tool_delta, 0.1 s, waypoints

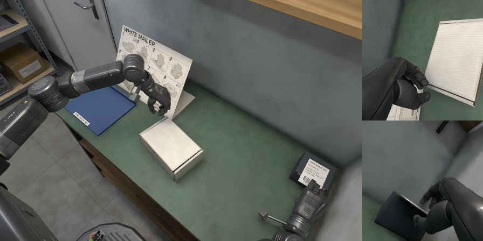R 459 786 286, 57 47 68, 27 -88 38, 13, tips 15 27 124, 15 67 125, 6 43 74, -10 40 66, -21 39 59. L -95 701 559, -22 97 3, -97 -22 2, 11, tips 15 -34 124, 21 -59 125, 4 -60 126, -12 -60 122, -28 -62 109. Base. Camera 862, 0 81 59, 100 0 0

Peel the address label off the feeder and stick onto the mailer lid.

R499503508500500500492t501508498i501491498m500500501r500501499l500501499 L501500500500500500499i500500500m500500500r500500499l500500500 B500500500
